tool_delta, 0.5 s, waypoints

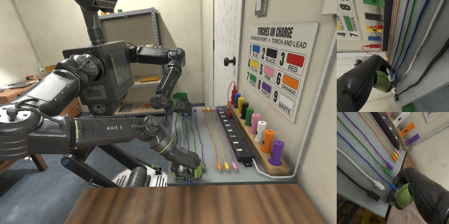R 17 444 383, 1 97 -26, 100 -2 -3, 9, tips 17 30 106, 18 64 107, 6 43 74, -10 40 66, -22 39 60. L 48 430 820, 9 71 70, -100 7 7, 10, tips 11 -30 124, 15 -66 126, 7 -43 74, -10 -40 66, -21 -39 59. Base. Camera 1241, -5 44 90, 99 11 0

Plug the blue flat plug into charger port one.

R501499503501500500491t500506501i501493501m500501500r500500500l500500500 L501501504500500500490t503490500i501511500m500500499r500500500l500500499 B500500500
